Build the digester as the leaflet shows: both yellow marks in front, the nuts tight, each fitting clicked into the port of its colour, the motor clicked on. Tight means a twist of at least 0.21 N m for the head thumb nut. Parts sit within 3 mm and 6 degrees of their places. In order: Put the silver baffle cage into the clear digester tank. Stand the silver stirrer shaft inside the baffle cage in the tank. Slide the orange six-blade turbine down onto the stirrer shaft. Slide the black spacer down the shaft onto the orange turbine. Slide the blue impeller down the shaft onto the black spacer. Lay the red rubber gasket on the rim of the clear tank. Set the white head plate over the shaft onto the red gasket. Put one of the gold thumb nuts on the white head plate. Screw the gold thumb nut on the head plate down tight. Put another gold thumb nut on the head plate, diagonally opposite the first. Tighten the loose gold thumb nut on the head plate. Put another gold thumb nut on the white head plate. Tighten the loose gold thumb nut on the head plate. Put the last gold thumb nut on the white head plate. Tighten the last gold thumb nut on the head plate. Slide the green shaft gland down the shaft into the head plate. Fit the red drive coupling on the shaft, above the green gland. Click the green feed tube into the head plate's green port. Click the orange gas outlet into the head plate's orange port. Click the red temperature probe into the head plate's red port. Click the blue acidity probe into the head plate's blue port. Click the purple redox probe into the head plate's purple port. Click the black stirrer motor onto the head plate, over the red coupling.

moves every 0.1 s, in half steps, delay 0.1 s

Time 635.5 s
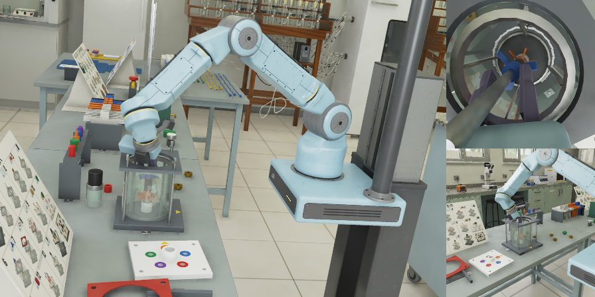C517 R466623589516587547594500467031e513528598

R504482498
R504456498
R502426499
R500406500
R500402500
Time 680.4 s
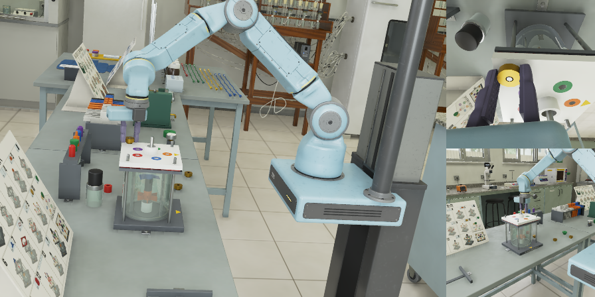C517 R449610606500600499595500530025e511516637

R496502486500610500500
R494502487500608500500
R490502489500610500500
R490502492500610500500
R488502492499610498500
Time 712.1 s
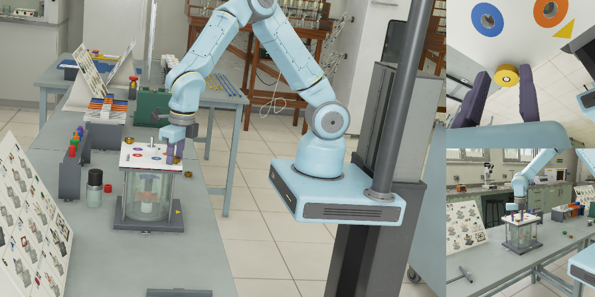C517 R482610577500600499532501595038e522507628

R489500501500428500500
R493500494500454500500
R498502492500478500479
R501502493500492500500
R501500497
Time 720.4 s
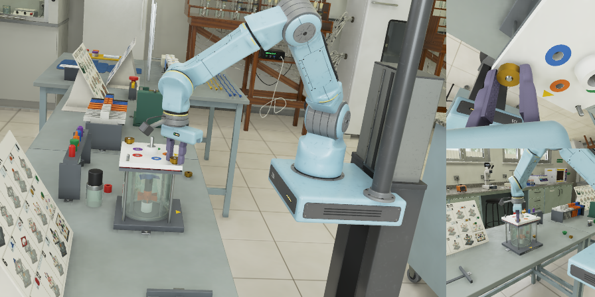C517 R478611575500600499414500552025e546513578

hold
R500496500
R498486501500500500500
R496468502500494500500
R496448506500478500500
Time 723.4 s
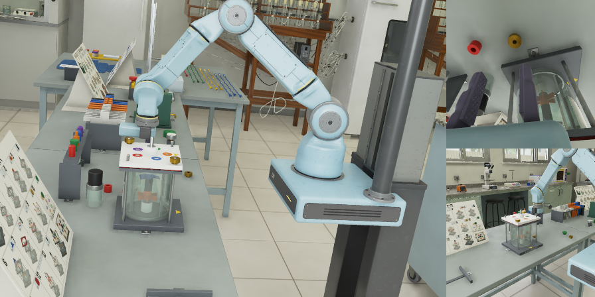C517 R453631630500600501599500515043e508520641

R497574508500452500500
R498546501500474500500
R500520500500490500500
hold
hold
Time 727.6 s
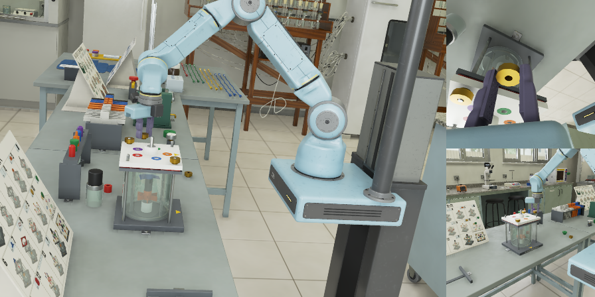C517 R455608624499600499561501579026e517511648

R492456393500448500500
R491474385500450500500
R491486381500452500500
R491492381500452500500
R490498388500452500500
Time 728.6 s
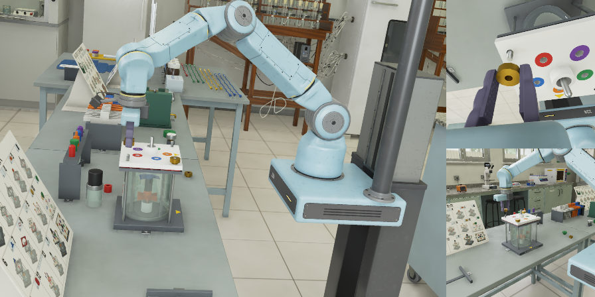C517 R451601573500600499486501599026e509521624

hold
hold
hold
hold
R500510500
R500520500
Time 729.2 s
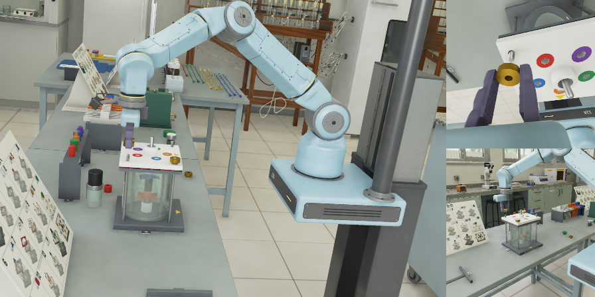C517 R451602573500600499486501599026e509521623

R499522503
R499516503
R500512500
R500510500
R500506500
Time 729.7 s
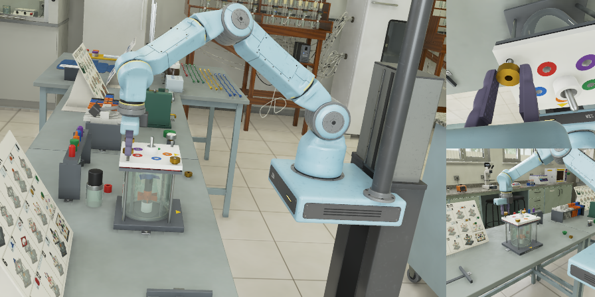C517 R451606573500600499486501599026e507523623

hold
hold
R500506500
R500510500
R500512500
R500508500
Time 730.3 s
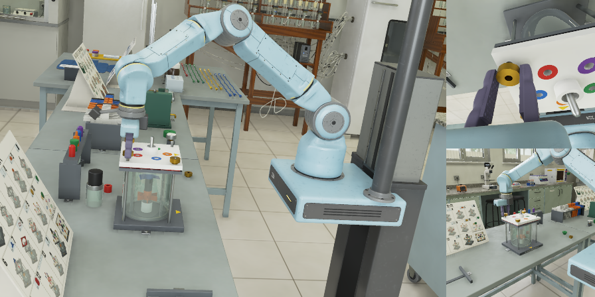C517 R451608573500600499486501599026e507524623

R500504500500502500500
R500502500500506500500
R502500499500526500500
R504500500500548500500
R508500498500572500500
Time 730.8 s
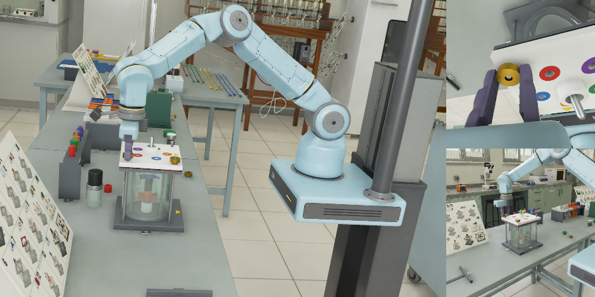C517 R451609573500600499495501600026e507524622

R510500498500592500500
R511500495500602500500
R509500491500604500500
R507500490500606500500
R506500489500606500500
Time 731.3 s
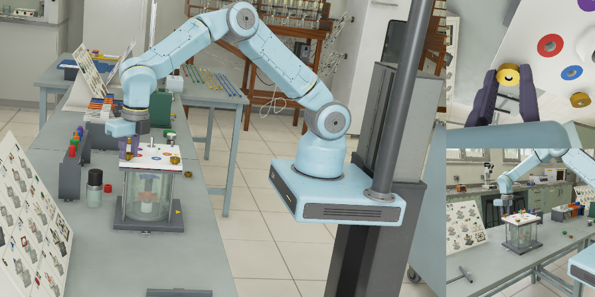C517 R454609572500600499571501570026e511520617

R503500488500606500500
R500498487500608500500
R498498486500612500500
R494498487498614501500
R490498487498616501500
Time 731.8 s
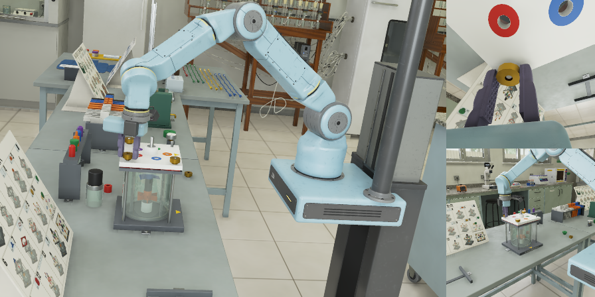C517 R455609568500600500597500475026e515519607

R489498490500616500500
R485498492500616500500
R484498494500616500500
R483498497500616500500
R483498501500618500500
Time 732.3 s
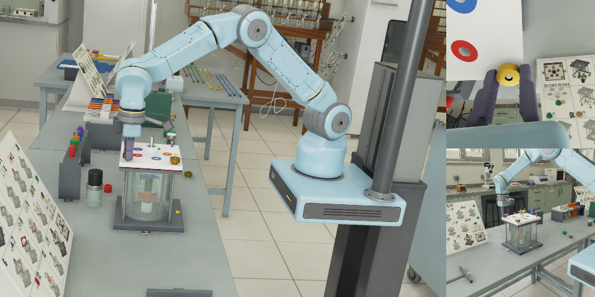C517 R452610566500600499521499402026e518522598

R482498504500618500500
R484496508500618500500
R485496511501616502500
R488496512501618502500
R489496514500616500500
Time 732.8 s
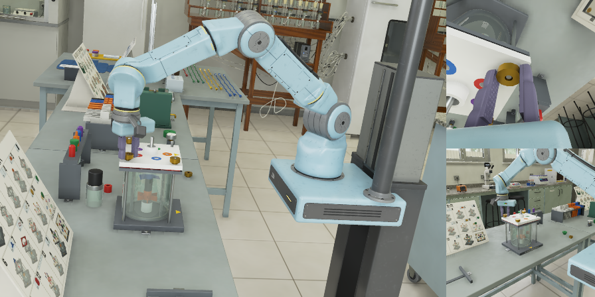C517 R449610567500600499421500438026e521525589

R492496517500618500500
R497496517500618500500
R499496516500616500500
R502496514500616500500
R504496514500618500500e521522459
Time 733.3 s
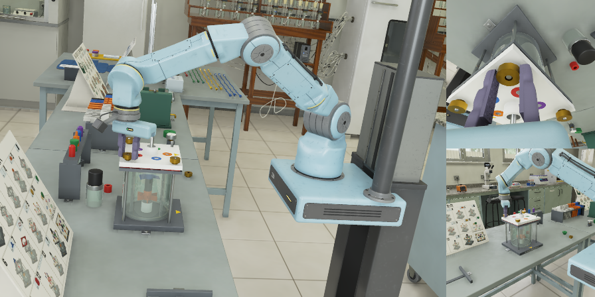C517 R449610571500600499410501543026e524529581

R508496512500618500500
R509494509500618500500
R510494507500610500500
R506494504500588500500
R503494503500562500500
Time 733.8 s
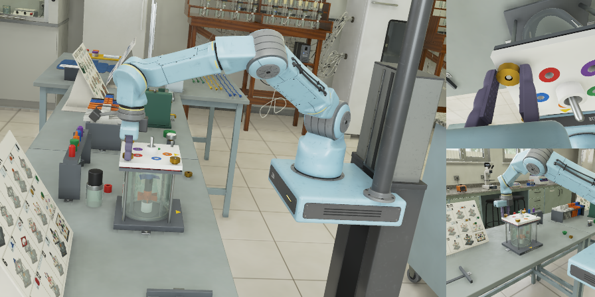C517 R451610572500600499496501600026e530535571

R501494502500532500500
hold
R497494503
hold
R497494503498500501512
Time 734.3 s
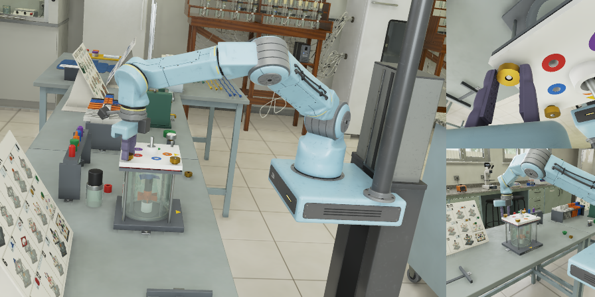C517 R452610572501600499524500597026e531538568

hold
hold
hold
R500502500500498500500
R502504504500490500500
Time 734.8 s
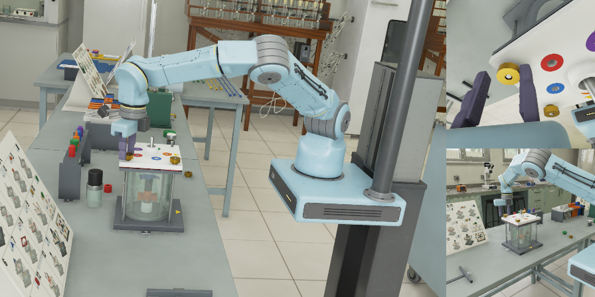C517 R452609573500600499524501597038e531537568

R500506504500476500500
R495504503500450500500
R487502501501424502500
R484500499501402502500
R486500493500388500500
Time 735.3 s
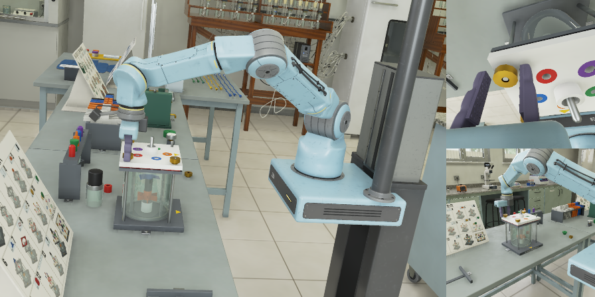C517 R450610573500600499479501598038e529535572

R486498489500382500500
R488498488500384500500
R491498485500384500500
R493500485501386502500
R499500483501384502500
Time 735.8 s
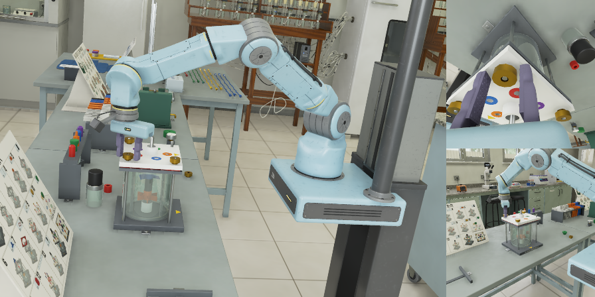C517 R447610570500600499403500524038e523530582

R503500483500384500500
R506500484500382500500
R508500485500384500500
R514500487500384500500
R514500491500384500500
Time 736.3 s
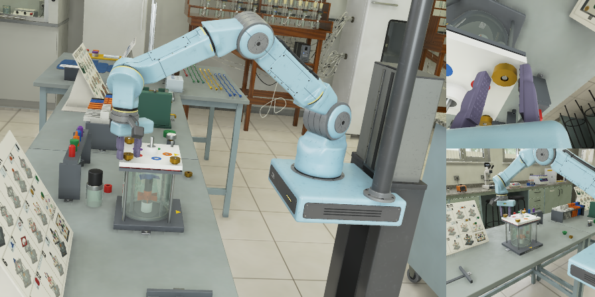C517 R448610566500600499435499424038e520526590

R516498497501384502500
R517500499501384502500
R518500501502384499500
R518500505502382499500
R515500508500386500500
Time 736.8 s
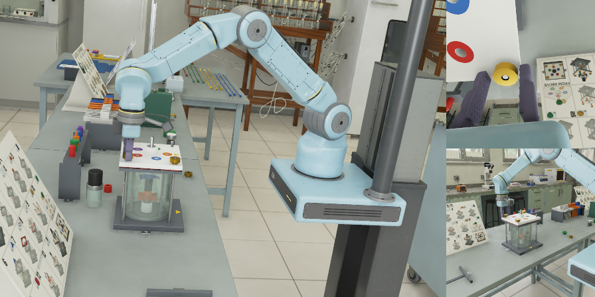C517 R453610565500600499539499408038e518522598

R512500512498386501500
R509500515500388500500
R508500516500388500500
R502500514500390500500
R499500516500390500500
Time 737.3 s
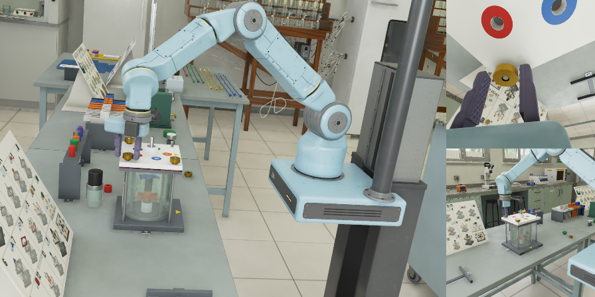C517 R456610569500600499600500491038e515519609

R494500516500390500500
R492500515500394500500
R490502511500396500500
R489500510500394500500
R488498508500404500500
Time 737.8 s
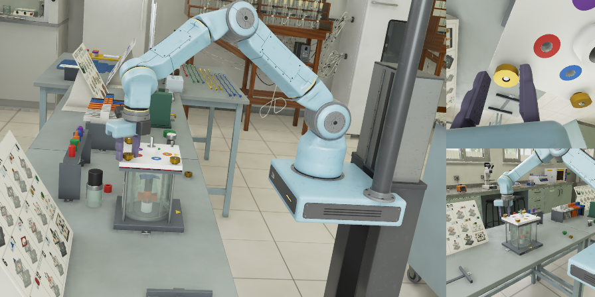C517 R454610573500600499559500581038e510520619

R488500503500418500500
R490502498500442500500
R495502494499468498479
R499502494499488498500
hold
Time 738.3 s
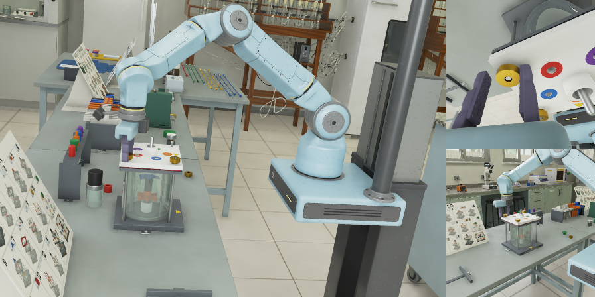C517 R451610573500600499506501600034e507524623

R499500498500500500500
hold
hold
hold
R502500499500516500490
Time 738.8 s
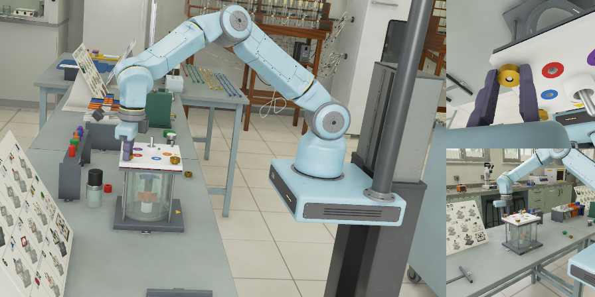C517 R451610573500600499506501600025e507524622

R504500498500540500500
R507500497500566500500
R508500494500590500500
R509500491500602500500
R507500490500606500500
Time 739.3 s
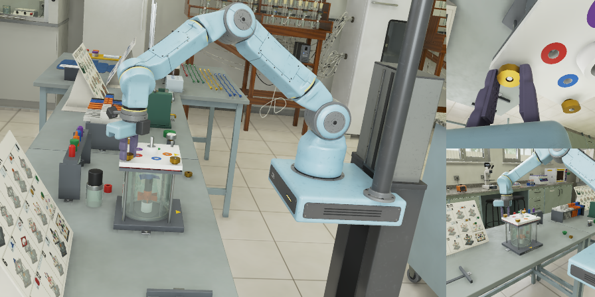C517 R453610572500600499559501581025e509522619

R506500489500608500500
R503500488500608500500
R500500487500610500500
R498500486500610500500
R496500486500612500500
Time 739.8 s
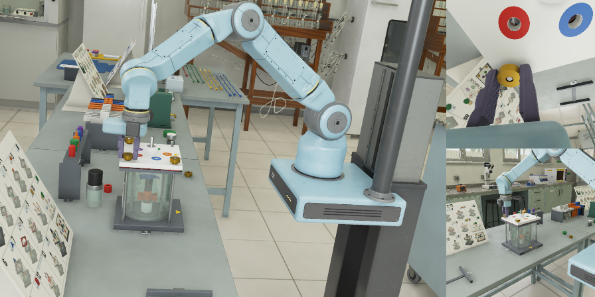C517 R454610569500600499599500490025e514520611

R492500488500614500500
R490500489500616500500e517508455
R487500491500616500500
R486500493500616500500
R485500496499618498500
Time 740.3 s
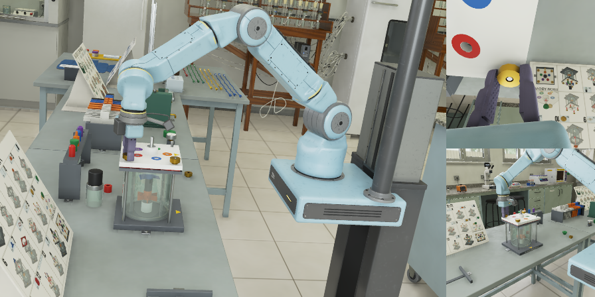C517 R453610566500600499537499407025e518521600

R485500500499618498500
R484500503500616500500
R485500507500618500500
R486500509500618500500
R490500511500618500500
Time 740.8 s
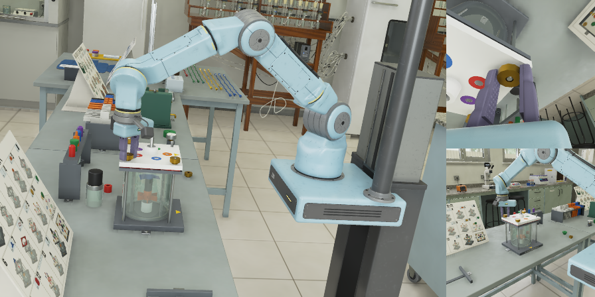C517 R449610567500600499433499426025e520524591

R492500512500616500500
R495500513499616498500
R498500514499616498500
R500500513500616500500
R504500514500618500500
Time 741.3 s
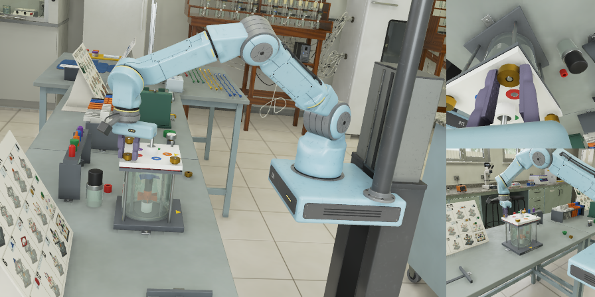C517 R448610570500600499404500527025e523528583

R506500513500618500500
R509500509499618498500
R510500507499614498500
R509498505499592498500
R507498501500566500500
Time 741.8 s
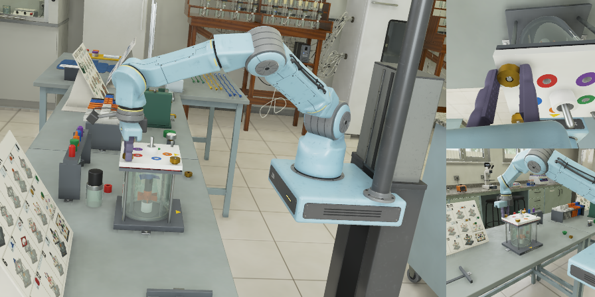C517 R451611572500600499478501598025e528533574

R503498501500536500500
hold
hold
R500498500500500500513
hold
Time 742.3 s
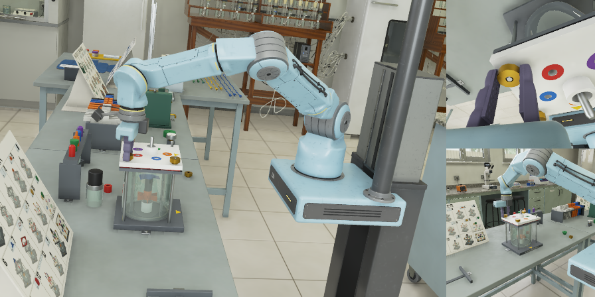C517 R451611572500600499501501600025e530535571

hold
hold
R500502500500498500500
R500502504500490500500
R497500508500480500500
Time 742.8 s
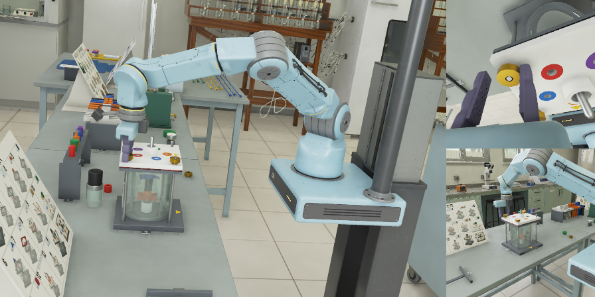C517 R451611572500600499500501600038e530535571

R494500505500456500500
R489500501500430500500
R488500497500408500500
R488500492500396500500
R488500488500388500500
